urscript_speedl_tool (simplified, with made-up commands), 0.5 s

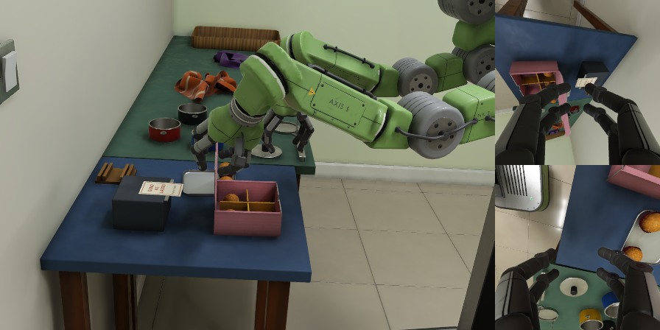R 123 552 1343, -5 99 11, -95 -2 -30, 62, tips 18 -39 147, 18 39 146, -18 38 147, -18 -39 147. L -40 430 956, -35 80 49, -94 -29 -19, 20, tips 18 18 147, 18 -18 147, -18 -18 147, -18 18 147. Base. Camera 652, 2 42 91, 100 -5 0

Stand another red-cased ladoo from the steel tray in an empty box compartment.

right: speedl(in_tool([-0.027, 0.222, 0.034, 0.06, 0.30, 0.03]), a=5)
right: rq_move(130)
right: set_thumb([0.000, 0.000, 0.000])
right: set_index([0.000, 0.000, 0.000])
right: set_middle([0.000, 0.000, 0.000])
right: set_ring([0.000, 0.000, 0.000])
left: speedl(in_tool([0.000, 0.000, 0.000, 0.00, 0.00, 0.00]), a=5)
left: rq_move(215)
left: set_thumb([0.000, 0.000, 0.000])
left: set_index([0.000, 0.000, 0.000])
left: set_middle([0.000, 0.000, 0.000])
left: set_ring([0.000, 0.000, 0.000])
set_base([0.000, 0.000, 0.000])
